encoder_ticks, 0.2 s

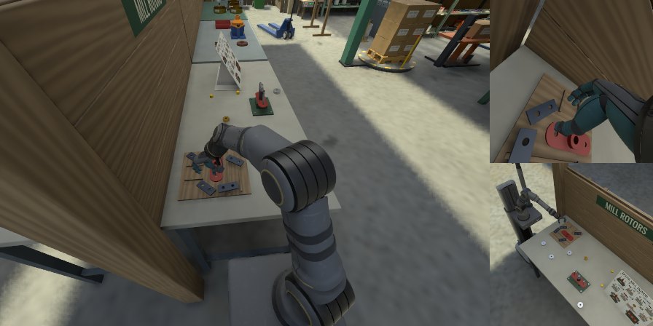R joints -27 23 -5 99 40 38 -78, 472 253 117, 6 -9 -99, 31 95 -7, 45, tips 13 11 104, 18 68 105, 3 68 105. Torso joints 551. Base. Head -6 49. Camera 17 152 670, 66 -7 -75, -10 -100 0
1739,2311,1995,3177,2503,2485,1159,45,13,11,104,18,68,105,3,68,105,551,0,0,2048,1984,2602

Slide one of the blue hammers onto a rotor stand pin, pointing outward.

1685,2250,1944,3273,2481,2365,1352,45,12,10,104,18,68,105,3,68,105,551,0,0,2048,1982,2601
